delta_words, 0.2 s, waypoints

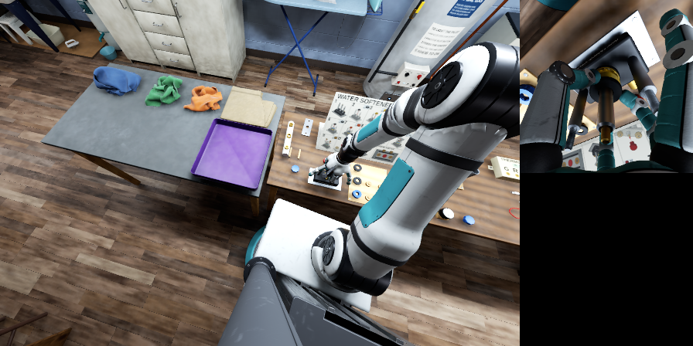R 339 793 343, 0 100 0, 25 0 97, 35, tips 0 -25 146, 89 -29 145, 15 21 146, -16 21 146, -89 -29 145. Base. Camera 1674, 0 92 40, 100 0 0

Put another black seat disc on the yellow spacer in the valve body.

R down 9 tipaway 0 close 15t500517491i499501501m487488491r513485491l501501501 B500500500
